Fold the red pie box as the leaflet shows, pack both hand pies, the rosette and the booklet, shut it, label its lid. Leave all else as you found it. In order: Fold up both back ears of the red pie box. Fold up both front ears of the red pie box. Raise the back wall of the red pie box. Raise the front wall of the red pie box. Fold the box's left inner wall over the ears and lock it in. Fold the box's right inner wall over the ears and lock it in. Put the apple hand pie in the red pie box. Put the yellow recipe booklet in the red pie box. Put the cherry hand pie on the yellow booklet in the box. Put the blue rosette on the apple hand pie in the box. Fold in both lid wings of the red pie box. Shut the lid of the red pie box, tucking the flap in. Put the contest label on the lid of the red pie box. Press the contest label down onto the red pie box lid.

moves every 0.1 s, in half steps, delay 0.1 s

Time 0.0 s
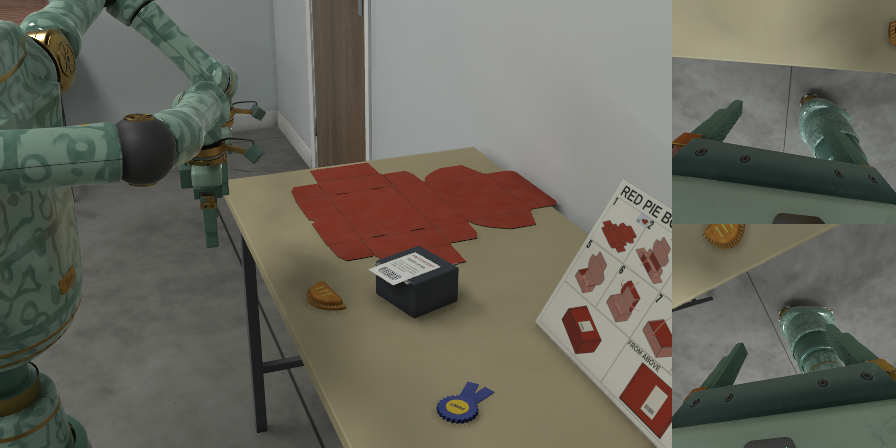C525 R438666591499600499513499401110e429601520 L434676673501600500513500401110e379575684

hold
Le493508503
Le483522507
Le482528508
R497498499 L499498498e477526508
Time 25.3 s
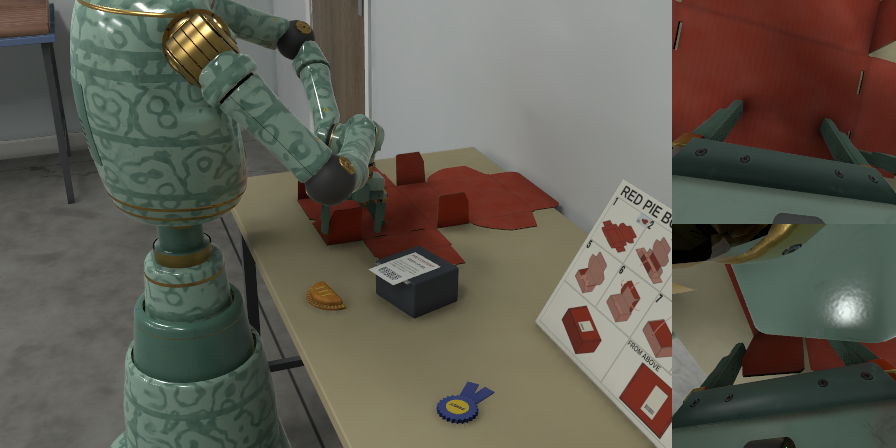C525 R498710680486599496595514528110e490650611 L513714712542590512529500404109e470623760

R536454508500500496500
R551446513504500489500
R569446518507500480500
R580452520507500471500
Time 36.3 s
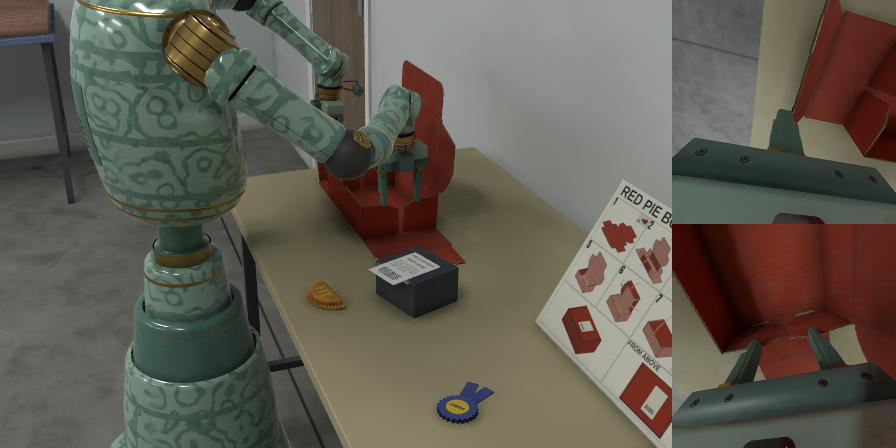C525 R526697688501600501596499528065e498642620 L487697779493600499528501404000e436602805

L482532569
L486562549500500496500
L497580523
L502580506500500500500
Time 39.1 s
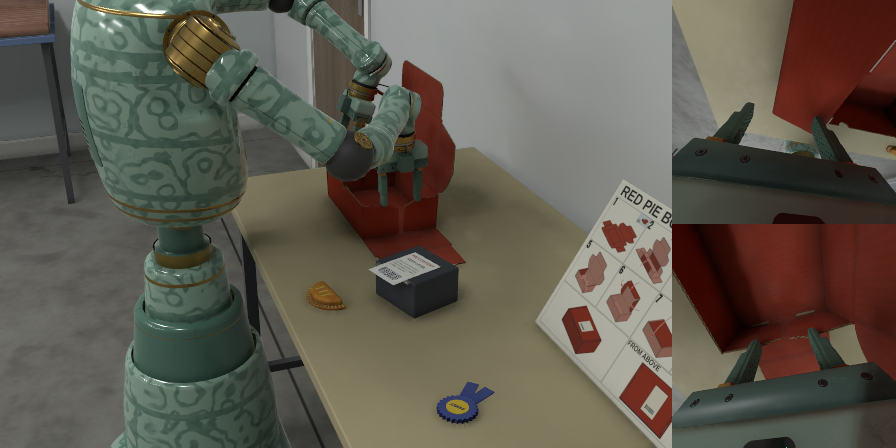C525 R526697688501600501596499528065e499643620 L497685745468594491528500404080e462600786

L501520493500498500500
L500538485e509516485
L500544489
L502542495
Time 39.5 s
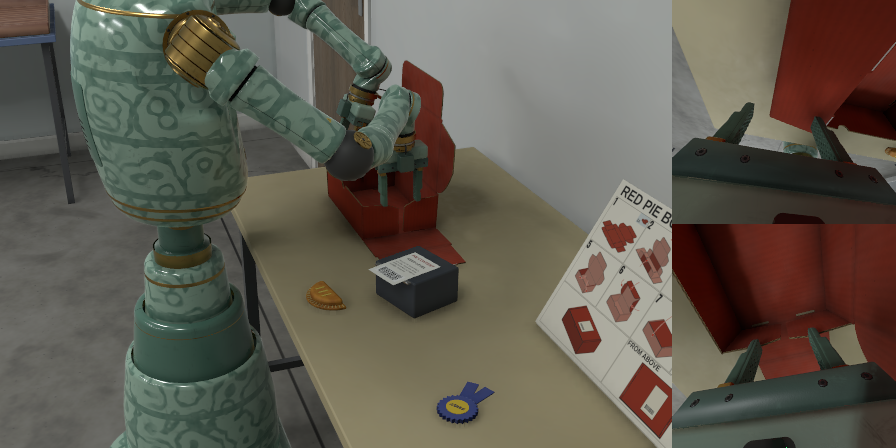C525 R526697688501600501596499528065e498643620 L497689744468594490529500404080e463602784

L505536491
L507528486500500500474
L504530494
L502538504501500502468
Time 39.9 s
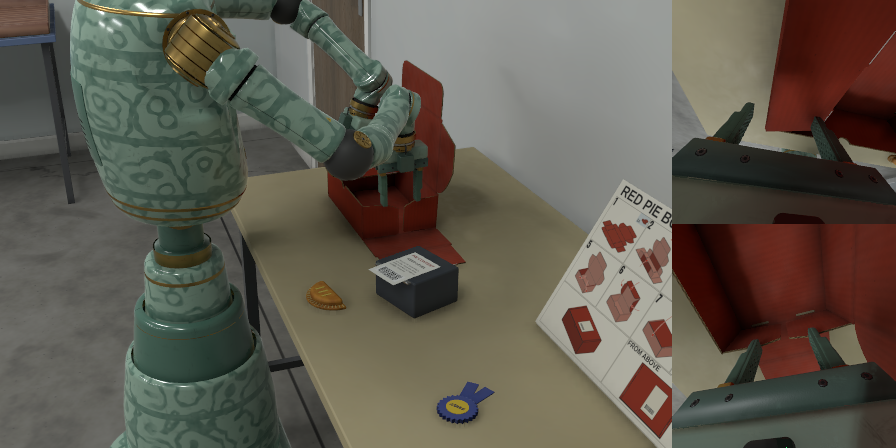C525 R526697688501600501596499528065e498642620 L497696741468594490529500404078e464607781

L501544506
L502548506
L502546506502500499497
L499542509502500499494
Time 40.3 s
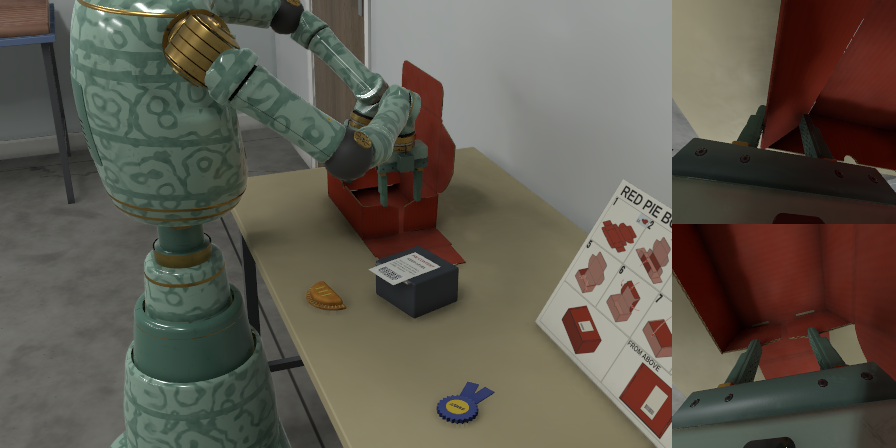C525 R526697688501600501596499528065e498642620 L497704742467594490529500404046e464613779

L494528527507500501500
L488510549512500503504
L487500556
L483498553
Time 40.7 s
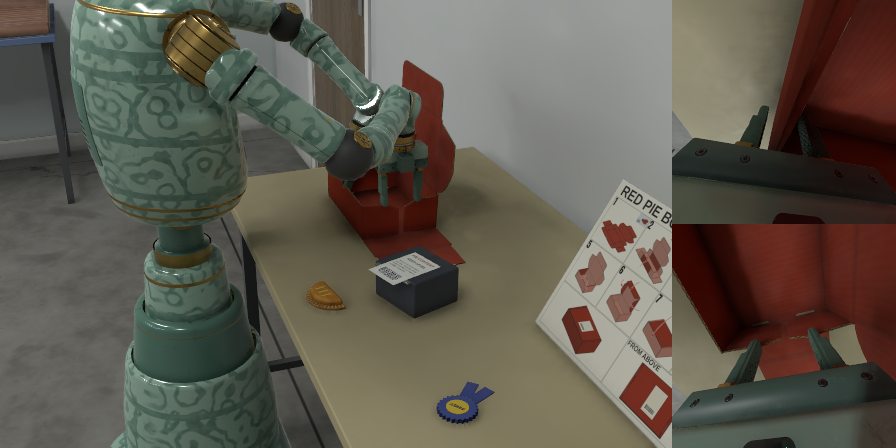C525 R526697688501600501596499528065e498642620 L496710746467594493530503405043e464616778

L488500533
L492504521
L494508516
L494514516
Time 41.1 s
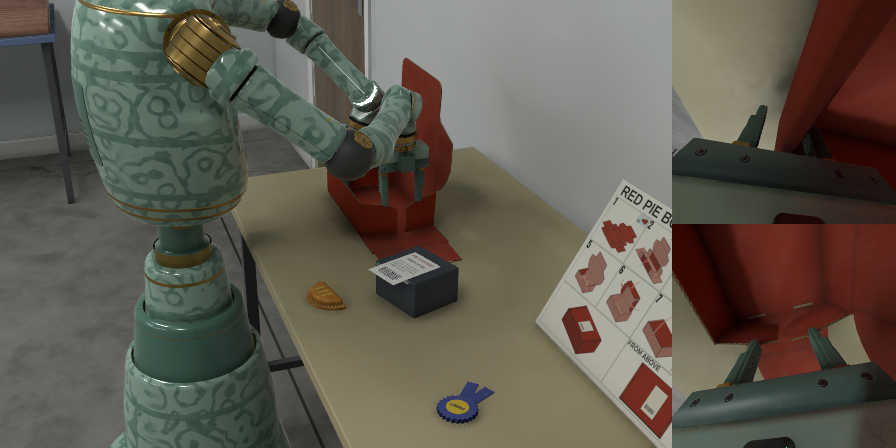C525 R526697688501600502596499528067e498642620 L495709751467594494530504405046e462615782

L494518516
L495520513
L494526511
L493532509
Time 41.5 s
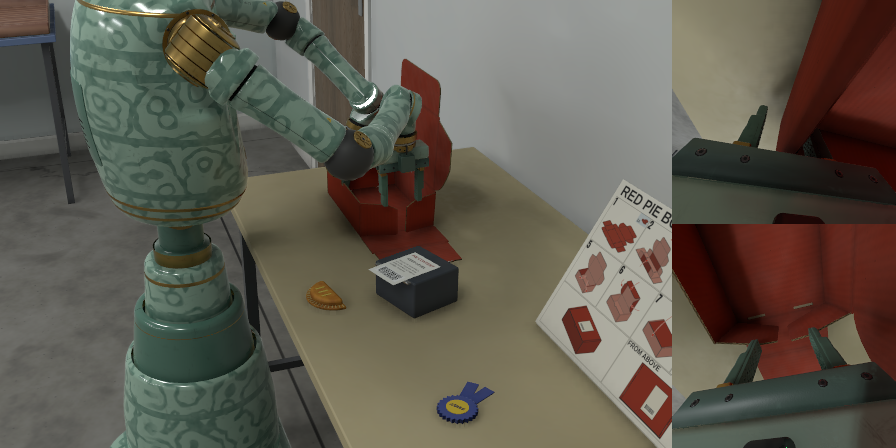C525 R526697688501600502596499528067e498642621 L495711752468595494529504404045e461616781

L494536507
L492536501
L493534499
L492532497
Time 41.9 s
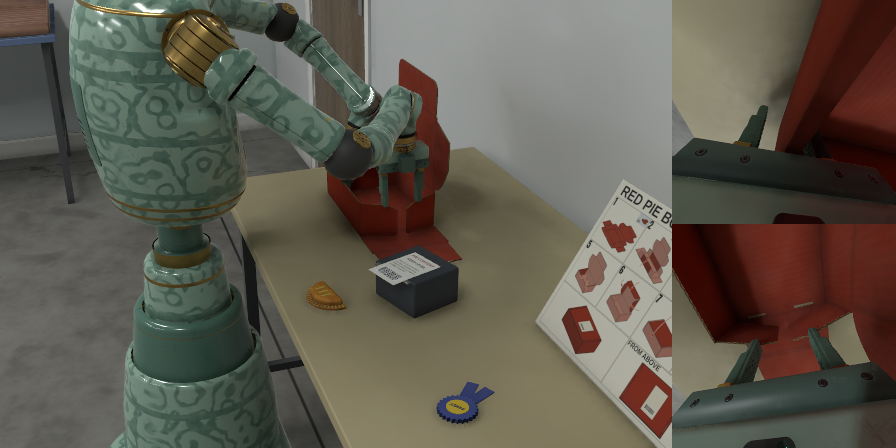C525 R526697688500600501596499528066e498642621 L496713752472596496529505405045e461617781

L490530498
hold
L488530497
L489524494
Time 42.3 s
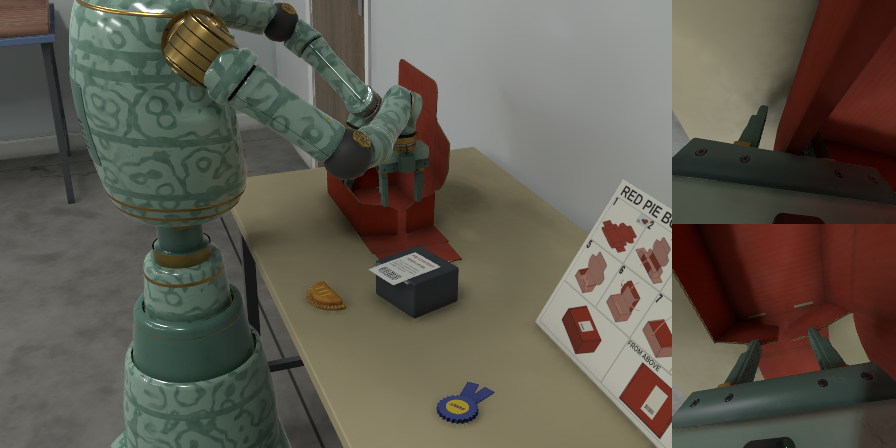C525 R526697688501600501596499528066e498642621 L496713751474596496530504405045e461617781

L492502482493502518500
L496482471487504516500e513496486
L498484475491504515500e515494485
L499490492e510500487
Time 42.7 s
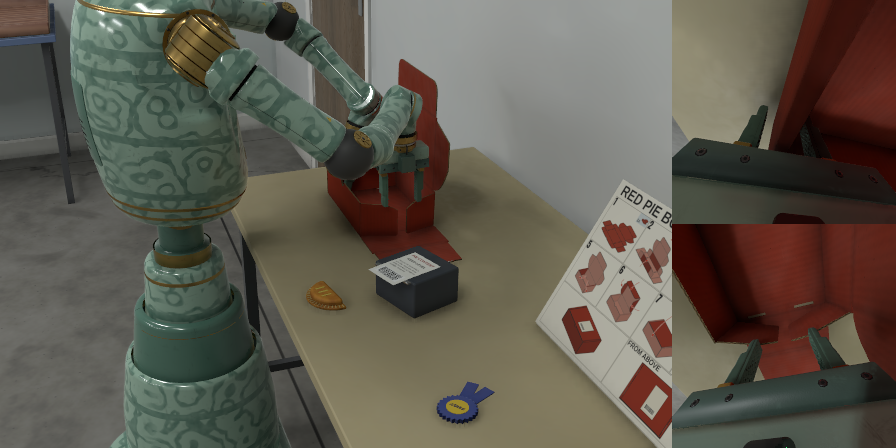C525 R526697688500600501596499528066e498642620 L496711748472596491530500405045e461616782

hold
hold
hold
L502502499
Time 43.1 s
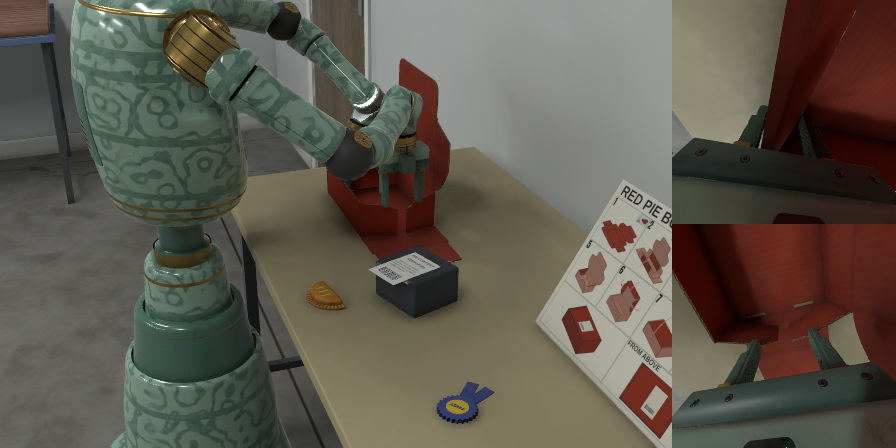C525 R526697687501600501596499528066e498642620 L496710747468594490529500404045e462616780

hold
L503504501
hold
hold
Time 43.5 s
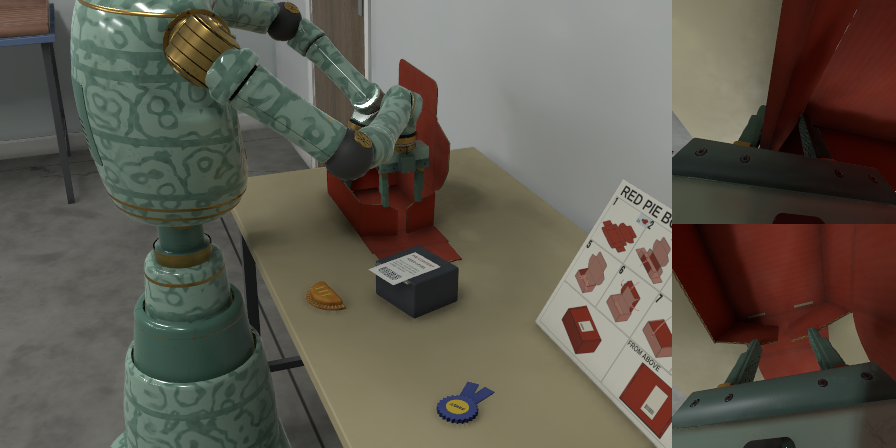C525 R526697688501600501596499528066e498642620 L496710747467594490529500404045e462616780

hold
R497524499 L510500513507502501500
R497528499 L516496526512504503500
L508496529
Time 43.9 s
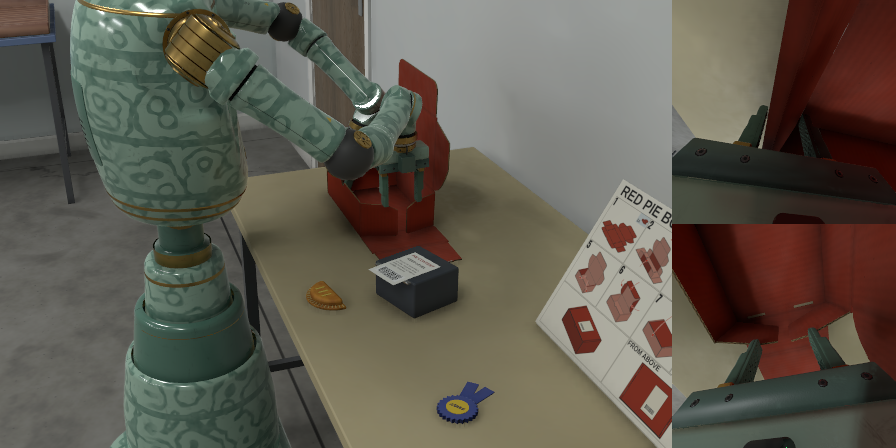C525 R526697688501600501596499528065e498642620 L497710749467594494528503404045e463616779

L498498527
L497498528501500502500
L498496525
L498498520
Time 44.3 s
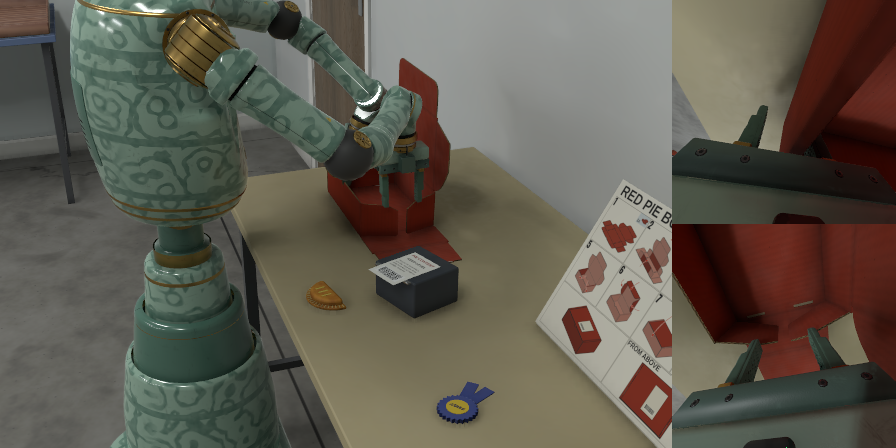C525 R526697687501600501596499528065e498642620 L496709754466594496527506404045e463615780

L497498519
L499502518
L498504516
L497512514
